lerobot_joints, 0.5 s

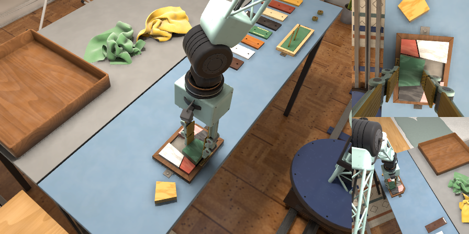R joints -54 47 106 0 28 148, 478 615 59, 0 0 -100, 100 -8 0, 53. Torso joints 155. Camera 224 1064 799, 38 -51 -77, -80 -60 0
{"j1.pos": -53.9, "j2.pos": 47.0, "j3.pos": 105.5, "j4.pos": 0.0, "j5.pos": 27.8, "j6.pos": 148.3, "grip.pos": 30, "t1.pos": 155.0}

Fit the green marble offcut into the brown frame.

{"j1.pos": -54.0, "j2.pos": 47.8, "j3.pos": 105.6, "j4.pos": 0.0, "j5.pos": 26.8, "j6.pos": 148.3, "grip.pos": 29, "t1.pos": 155.0}
